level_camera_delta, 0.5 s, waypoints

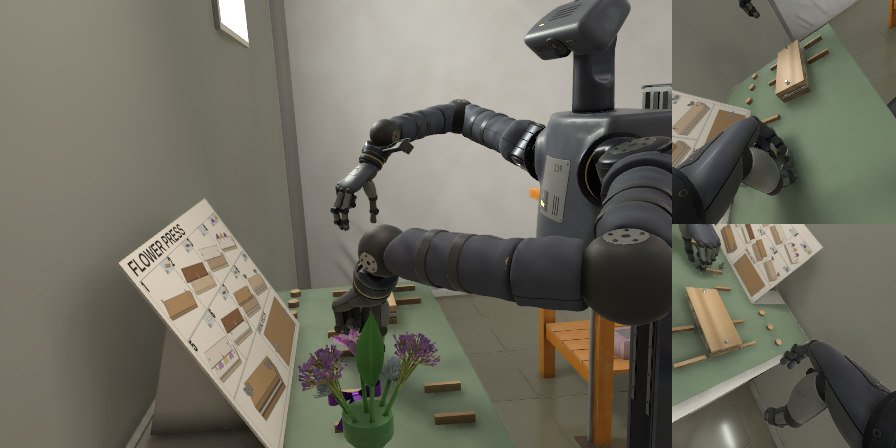R 32 275 1269, 0 100 0, -84 0 -55, 69, tips 15 5 124, 24 89 126, 6 89 126, -10 41 66, -21 39 59. L 26 399 836, 0 100 0, 36 0 -93, 13, tips 15 -27 124, 15 -67 125, 6 -43 74, -10 -40 66, -21 -39 60. Base. Camera 423, -2 21 98, 100 8 0

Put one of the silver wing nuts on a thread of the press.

R500500500500500500499t500500500i500500500m500500500r500500499l500500500 L500503500500500500493t500494500i501505500m500500500r500500500l500500500 B500500500
